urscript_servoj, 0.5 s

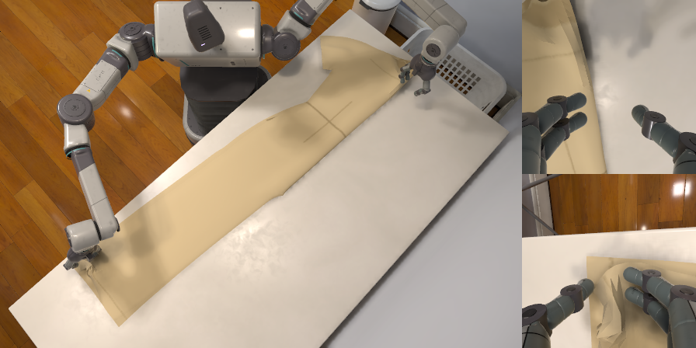R joints 127 30 -109 56 81 -83 -108, 891 -414 30, 20 -37 -91, -66 63 -40, 31, tips 0 -24 146, 12 23 147, -12 24 146. L joints 63 147 -64 95 -48 79 -14, 295 706 140, 0 0 -100, 85 53 0, 47, tips 0 33 146, 12 -31 146, -12 -31 147. Torso joints 41. Camera 1018 182 1351, -31 0 -95, 0 100 0
servoj([2.2250, 0.5163, -1.9086, 0.9782, 1.4126, -1.4403, -1.8783]) # right
rq_move(192) # right
set_thumb([0.000, -0.024, 0.146]) # right
set_index([0.012, 0.023, 0.147]) # right
set_middle([-0.012, 0.024, 0.146]) # right
servoj([1.1024, 2.5708, -1.1212, 1.6499, -0.8291, 1.3813, -0.2522]) # left
rq_move(160) # left
set_thumb([0.000, 0.033, 0.146]) # left
set_index([0.012, -0.031, 0.146]) # left
set_middle([-0.012, -0.031, 0.147]) # left
set_torso([0.041])

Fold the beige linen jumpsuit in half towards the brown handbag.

servoj([2.2779, 0.5467, -1.9089, 1.0164, 1.4386, -1.4327, -1.8810]) # right
rq_move(175) # right
set_thumb([0.000, -0.029, 0.146]) # right
set_index([0.012, 0.027, 0.147]) # right
set_middle([-0.012, 0.028, 0.147]) # right
servoj([1.1035, 2.5718, -1.1211, 1.6492, -0.8284, 1.3824, -0.2535]) # left
rq_move(159) # left
set_index([0.012, -0.032, 0.146]) # left
